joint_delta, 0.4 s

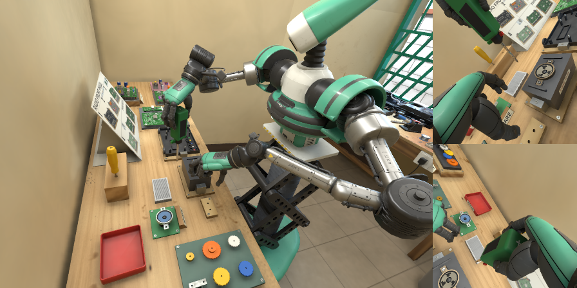R joints 71 27 -51 109 51 -92 34, 498 -11 279, 1 -1 -100, 87 49 0, 36, tips 15 19 124, 24 70 125, 6 70 125, -10 43 56, -22 42 51. L joints 57 69 -71 134 39 -45 41, 425 111 132, 16 -12 -98, -80 57 -20, 73, tips 15 -3 124, 24 -91 125, 7 -91 125, -10 -41 66, -21 -40 59. Torso joints 266. Base. Camera 634 612 630, -34 -76 -55, -93 34 12

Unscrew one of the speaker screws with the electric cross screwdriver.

R471488483610500468551485t503537487i498481494m499483493r500499500l500500500 L501499500499503498500499t500500500i500499500r500500500l500500500 B500500500
